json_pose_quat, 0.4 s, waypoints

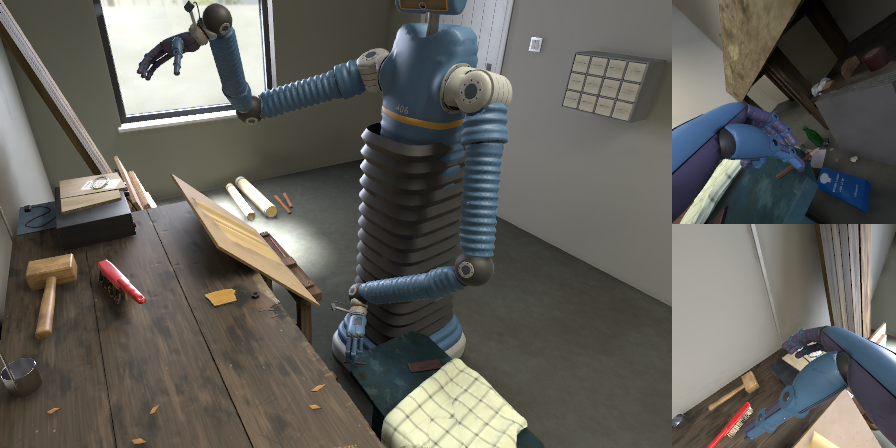R 793 -298 1341, 65 41 -64, 47 -88 -8, 116, tips 15 -27 139, 23 111 142, 6 111 142, -11 112 137. L 424 173 386, 29 31 -91, -58 -70 -42, 20, tips 15 -24 144, 24 -59 142, 6 -59 142, -9 -32 71. Camera 1142 1066 1569, -51 -71 -48, -81 58 1
{"right": {"position": [0.793, -0.298, 1.341], "rotation": [0.138, -0.882, -0.202, -0.403], "gripper": 0.116, "thumb": [0.015, -0.027, 0.139], "index": [0.023, 0.111, 0.142], "middle": [0.006, 0.111, 0.142], "ring": [-0.011, 0.112, 0.137]}, "left": {"position": [0.424, 0.173, 0.386], "rotation": [0.200, -0.917, 0.334, -0.085], "gripper": 0.020, "thumb": [0.015, -0.024, 0.144], "index": [0.024, -0.059, 0.142], "middle": [0.006, -0.059, 0.142], "ring": [-0.009, -0.032, 0.071]}}

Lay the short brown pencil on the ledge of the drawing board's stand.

{"right": {"rotation": [0.138, -0.882, -0.203, -0.403]}, "left": {"position": [0.431, 0.164, 0.381], "rotation": [0.339, -0.871, 0.333, -0.129], "ring": [-0.009, -0.032, 0.070]}}
